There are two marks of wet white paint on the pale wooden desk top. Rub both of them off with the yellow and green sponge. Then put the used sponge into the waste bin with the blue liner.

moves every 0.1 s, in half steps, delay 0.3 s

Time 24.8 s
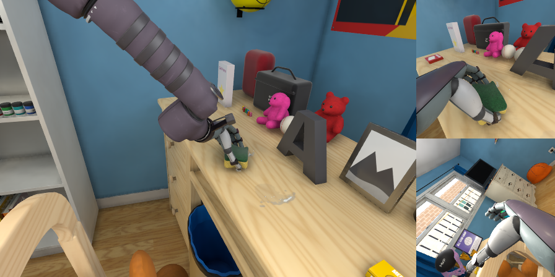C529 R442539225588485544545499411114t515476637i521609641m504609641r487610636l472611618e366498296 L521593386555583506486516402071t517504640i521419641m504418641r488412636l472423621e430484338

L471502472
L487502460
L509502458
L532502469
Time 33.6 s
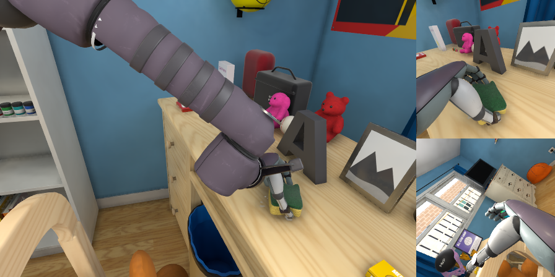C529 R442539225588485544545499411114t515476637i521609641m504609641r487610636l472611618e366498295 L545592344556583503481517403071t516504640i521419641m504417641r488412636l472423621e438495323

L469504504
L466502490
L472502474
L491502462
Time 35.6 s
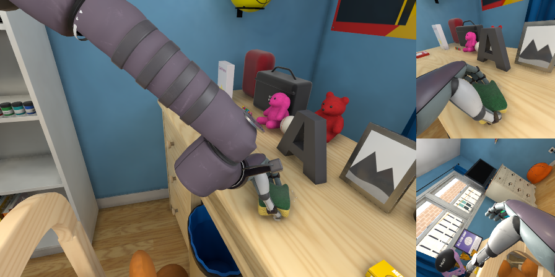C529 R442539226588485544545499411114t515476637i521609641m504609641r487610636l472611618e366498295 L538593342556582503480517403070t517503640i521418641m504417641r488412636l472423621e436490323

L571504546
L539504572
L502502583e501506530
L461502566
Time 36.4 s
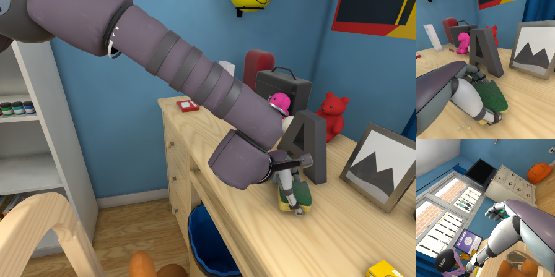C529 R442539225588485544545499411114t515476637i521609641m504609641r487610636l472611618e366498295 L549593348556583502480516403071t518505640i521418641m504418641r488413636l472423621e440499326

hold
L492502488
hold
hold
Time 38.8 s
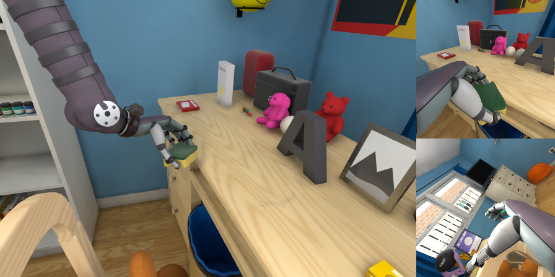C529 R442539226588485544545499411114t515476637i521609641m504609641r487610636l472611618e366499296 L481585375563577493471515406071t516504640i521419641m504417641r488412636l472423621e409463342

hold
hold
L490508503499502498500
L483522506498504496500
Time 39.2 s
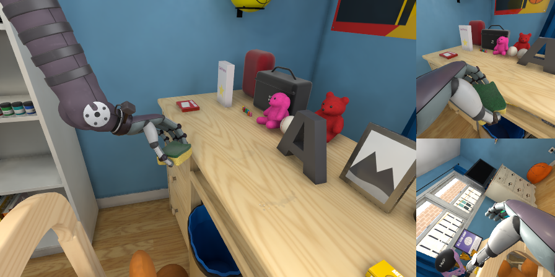C529 R442539225588485544545499411114t515476637i521609641m504609641r487610636l472611618e366499296 L478585376563577492470515406071t516504640i521419641m504417641r488412636l472423621e408463344

L471552509497508495500
L464578513496510491500
L461606512496510491500
L469624510496510491500
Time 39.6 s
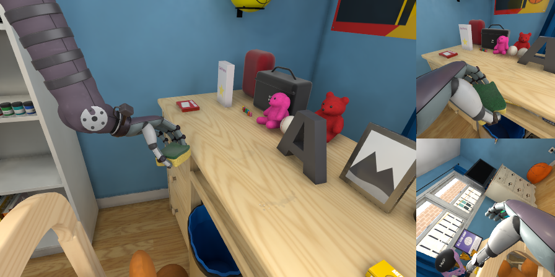C529 R442539225588485544545499411114t515476637i521609641m504609641r487610636l472611618e366499296 L476588377564576490468515406071t516504640i521419641m504417641r488412636l472423621e411465345

L481634507
L493640503
L499640503
L504642503
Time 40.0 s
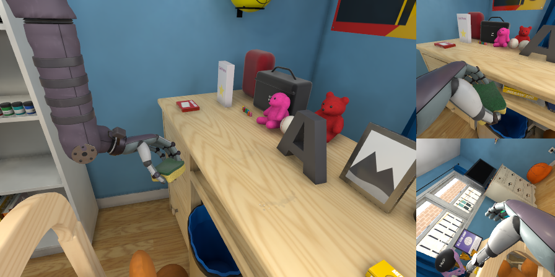C529 R442539226588485544545499411114t515476637i521609641m504609641r487610636l472611618e366499296 L471604379566573486464515408071t516504640i521419641m504417641r488412636l472423621e422478348

L506640504
L511640504
L522632505
L537624509
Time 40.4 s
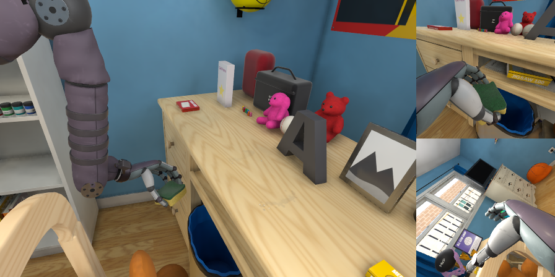C529 R442539225588485544545499411114t515476637i521609641m504609641r487610636l472611618e366499296 L472627380567573485463514408071t516504640i521419641m504417641r488412636l472423621e435502351

L558606514
L576588519
L590568521
L597554522
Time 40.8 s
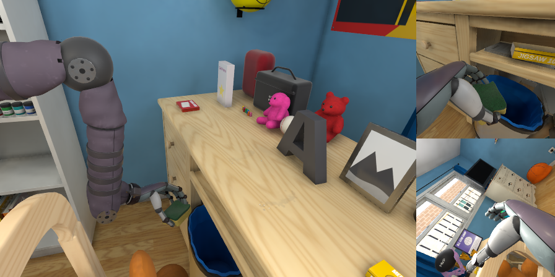C529 R442539226588485544545499411114t515476637i521609641m504609641r487610636l472611618e366499296 L476649381567572484463514408071t516504640i521419641m504417641r488412636l472423621e440524353

L598546524
L594544524
L580548519
L564550513
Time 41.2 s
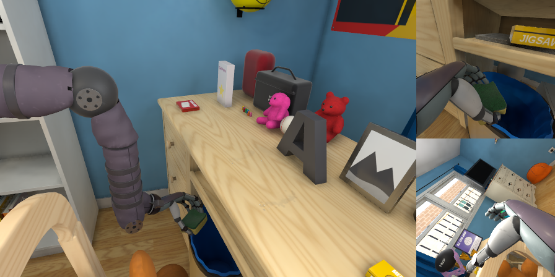C529 R442539225588485544545499411114t515476637i521609641m504609641r487610636l472611618e366499296 L493662385567572484463514408071t516504640i521419641m504417641r488412636l472423621e440539352

L549554510
L537552507
L527546505
L520536504
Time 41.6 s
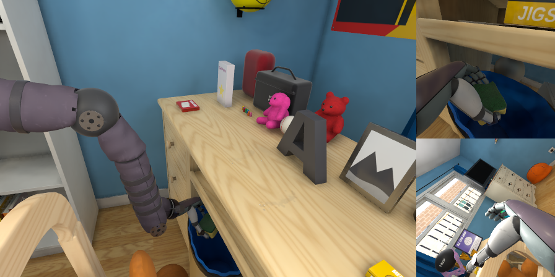C529 R442539226588485544545499411114t515476637i521609641m504609641r487610636l472611618e366499296 L504669387567573484463514408071t516504640i521419641m504417641r488412636l472423621e439547352

hold
L504508500
hold
hold
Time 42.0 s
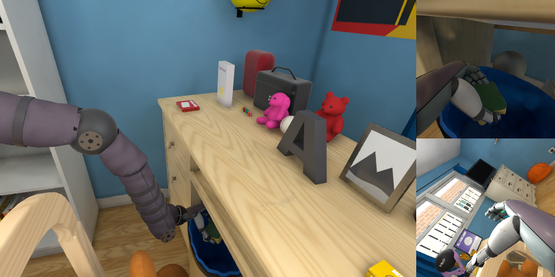C529 R442539225588485544545499411114t515476637i521609641m504609641r487610636l472611618e366499296 L509677388567573485464514408071t516504640i521419641m504417641r488412636l472423621e437558351

hold
hold
hold
L500498500
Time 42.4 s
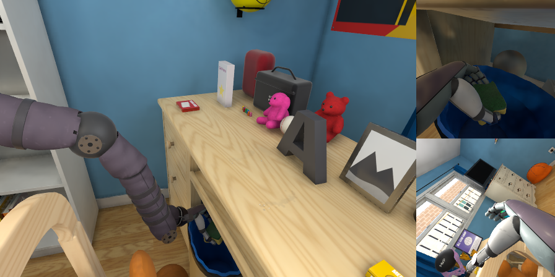C529 R442539225588485544545499411114t515476637i521609641m504609641r487610636l472611618e366499296 L509678388567573485464514408071t516504640i521419641m504417641r488412636l472423621e437560350

L503496501
hold
hold
hold
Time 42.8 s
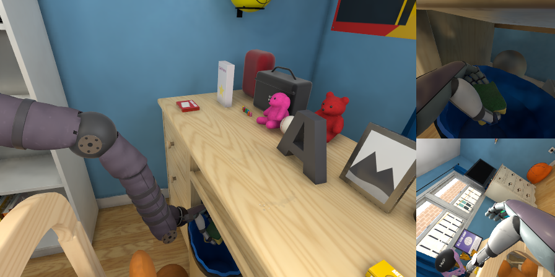C529 R442539225588485544545499411114t515476637i521609641m504609641r487610636l472611618e366499296 L509678388567573485464514408071t516504640i521419641m504417641r488412636l472423621e437560350

hold
Lt499499500i499500500m500501500r500498500l500497501
Lt499507500i500490501m500491500r500491500l500485503
Lt500514500i500479501m500480500r500484500l500474500
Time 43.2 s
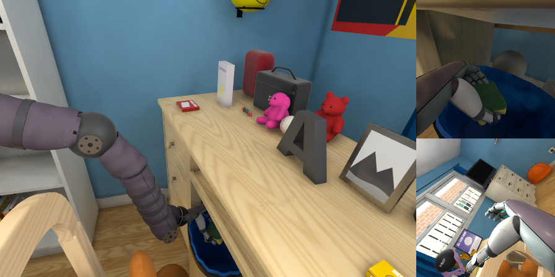C529 R442539225588485544545499411114t515476637i521609641m504609641r487610636l472611618e366499296 L510678388567573485464514408071t516504640i521419641m504417641r488412636l472423621e437560350

Lt500515498i500478499m500479499r500484499l500477498
Lt500511498i500484499m500485499r500490499
Lt500505498i500494499m500494499
Ll500498499
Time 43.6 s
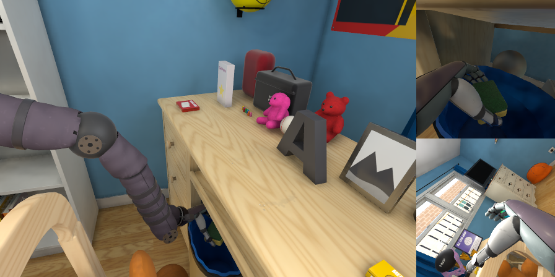C529 R442539225588485544545499411114t515476637i521609641m504609641r487610636l472611618e366499296 L510678388567573485464514408097t515515640i521403642m504403641r488400637l472401623e437560350

Lt500499500i500501500l500498499
hold
hold
hold
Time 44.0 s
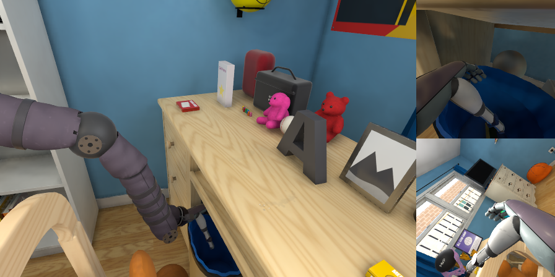C529 R442539225588485544545499411114t515476637i521609641m504609641r487610636l472611618e366499296 L510678388567573485464514408114t515523638i521393641m504393640r487393636l472393620e437560350

hold
L493486499
L483472497
L471450494499500498500
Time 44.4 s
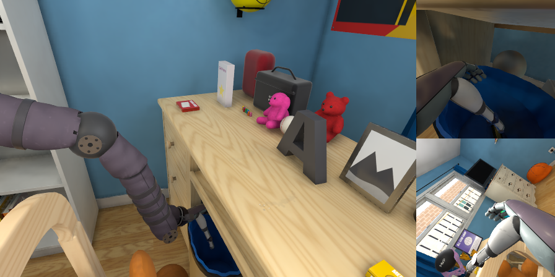C529 R442539225588485544545499411114t515476637i521609641m504609641r487610636l472611618e366499296 L510678388567573485464514408114t515522638i521393641m504393640r487393636l472392620e437560350

L454432491e519418502
L430422485
L408424480
L389432472
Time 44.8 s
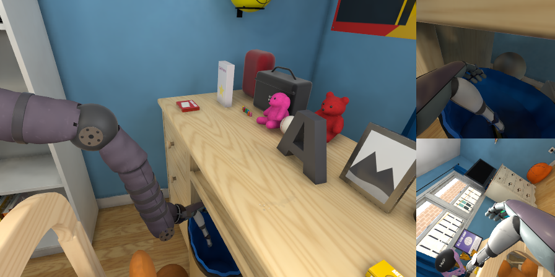C529 R442539226588485544545499411114t515476637i521609641m504609641r487610636l472611618e366499296 L507673388567572485464514408114t515522638i521393641m504393640r487393636l472392620e438555351

L377438471
L373436468
L378430468
L393418472
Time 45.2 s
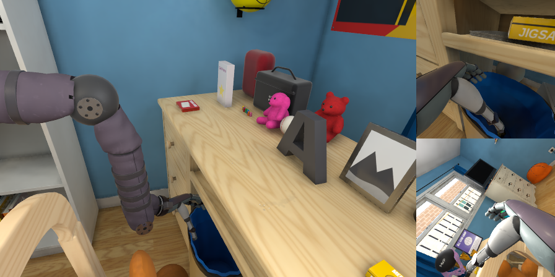C529 R442539225588485544545499411114t515476637i521609641m504609641r487610636l472611618e366499296 L492662385567572485464514408114t515522638i521393641m504393640r487393636l472392620e441541351

L414412477
L438422486
L460442491
L478466495
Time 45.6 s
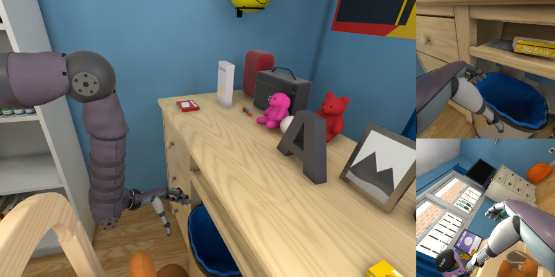C529 R442539226588485544545499411114t515476637i521609641m504609641r487610636l472611618e366499296 L474650380567572485464514408114t515522638i521393641m504393640r487393636l472392620e440530353

hold
hold
hold
hold
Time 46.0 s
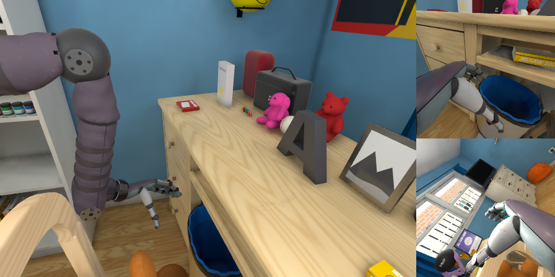C529 R442539225588485544545499411114t515476637i521609641m504609641r487610636l472611618e366499296 L467641378567572485464514408114t515522638i521393641m504393640r487393636l472392620e440521353

hold
hold
hold
hold
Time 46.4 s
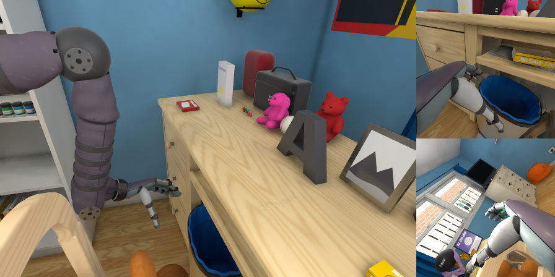C529 R442539226588485544545499411114t515476637i521609641m504609641r487610636l472611618e366499296 L467641378567572485464514408114t515522638i521393641m504393640r487393636l472392620e439520353

hold
hold
hold
hold
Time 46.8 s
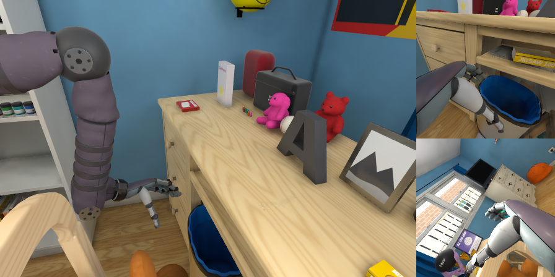C529 R442539225588485544545499411114t515476637i521609641m504609641r487610636l472611618e366499296 L467641378567572485464514408114t515522638i521393641m504393640r487393636l472392620e439520353

hold
hold
hold
hold
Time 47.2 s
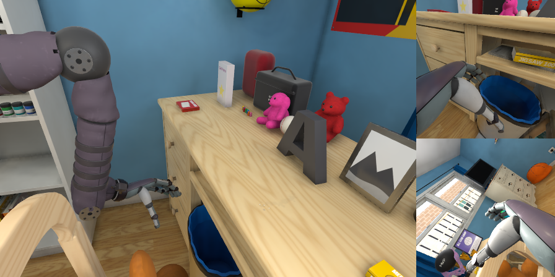C529 R442539225588485544545499411114t515476637i521609641m504609641r487610636l472611618e366499296 L467641378567572485464514408114t515522638i521393641m504393640r487393636l472392620e439520353

hold
hold
hold
hold
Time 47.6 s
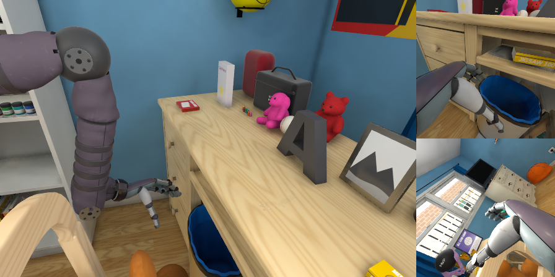C529 R442539225588485544545499411114t515476637i521609641m504609641r487610636l472611618e366499296 L467641378567572485464514408114t515522638i521393641m504393640r487393636l472392620e439520353

done
